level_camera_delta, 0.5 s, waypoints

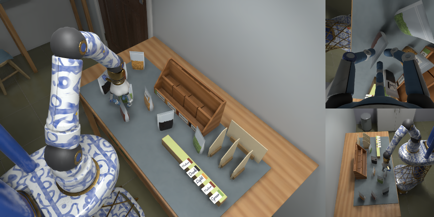R -199 942 774, 0 100 3, 90 -1 43, 32, tips 0 -21 146, 17 10 145, -28 16 152. Base. Camera 1078, 0 79 61, 100 0 0

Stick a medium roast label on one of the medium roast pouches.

R516460480491482491527t500500500i516508502m479512498 B500500500
